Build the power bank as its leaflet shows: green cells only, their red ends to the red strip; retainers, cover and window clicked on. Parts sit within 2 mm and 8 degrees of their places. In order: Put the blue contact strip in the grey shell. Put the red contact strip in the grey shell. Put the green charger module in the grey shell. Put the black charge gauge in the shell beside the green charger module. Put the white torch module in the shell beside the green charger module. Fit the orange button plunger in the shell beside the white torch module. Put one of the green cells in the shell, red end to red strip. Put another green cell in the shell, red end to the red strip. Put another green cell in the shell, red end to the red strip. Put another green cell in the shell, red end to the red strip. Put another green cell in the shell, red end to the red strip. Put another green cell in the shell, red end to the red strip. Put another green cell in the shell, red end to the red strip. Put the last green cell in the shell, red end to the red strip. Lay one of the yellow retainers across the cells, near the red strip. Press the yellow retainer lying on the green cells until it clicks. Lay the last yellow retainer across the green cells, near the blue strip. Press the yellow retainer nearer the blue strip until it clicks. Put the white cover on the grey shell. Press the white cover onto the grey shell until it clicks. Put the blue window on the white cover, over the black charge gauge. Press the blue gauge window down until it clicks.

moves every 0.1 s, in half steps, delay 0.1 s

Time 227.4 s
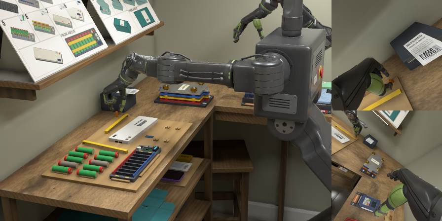C521 R586617755501600500410500544096t515488623i521606624m504606625r487607622l472604602e662620758 L449672716499600500593501463009t515470624i516436626m506456574r490460566l478461560e503613637

L502510497
Li500506500
Lt500497500i501506500
Lt500497500i501506500
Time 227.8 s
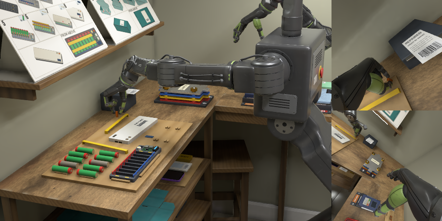C521 R586617755501600500410500544096t515488623i521606624m504606625r487607622l472604602e662620758 L449675716499600500593501463002t515466624i516442626m506456574r490460566l478461560e503615636

Lt500496500i501505500
Lt500497499i501505498r500500499
Lt500494497i501508496m500500497r500500497l501500498
L501496496t501493497
